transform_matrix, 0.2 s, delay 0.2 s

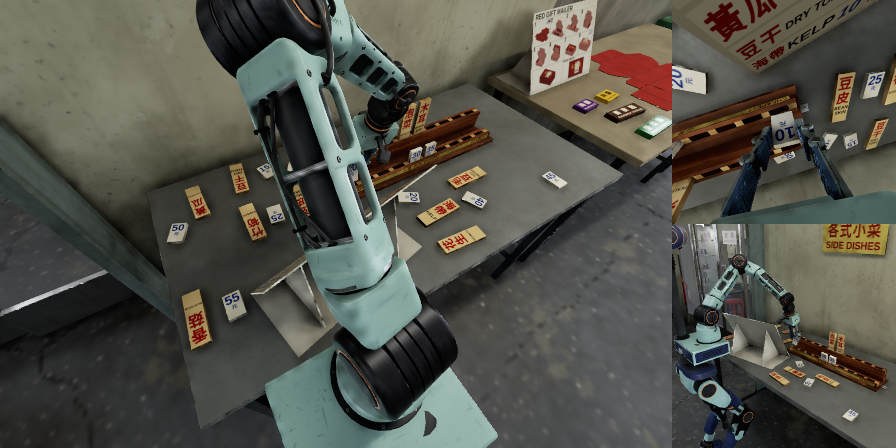R 501 -240 917, 33 8 -94, 0 100 8, 40. Base. Camera -15 99 1460, 53 -29 -80, -48 -88 0
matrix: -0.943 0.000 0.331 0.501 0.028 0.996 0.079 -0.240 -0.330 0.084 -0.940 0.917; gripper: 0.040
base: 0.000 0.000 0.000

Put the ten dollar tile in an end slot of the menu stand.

matrix: -0.944 -0.001 0.331 0.501 0.027 0.996 0.080 -0.239 -0.330 0.084 -0.940 0.915; gripper: 0.030
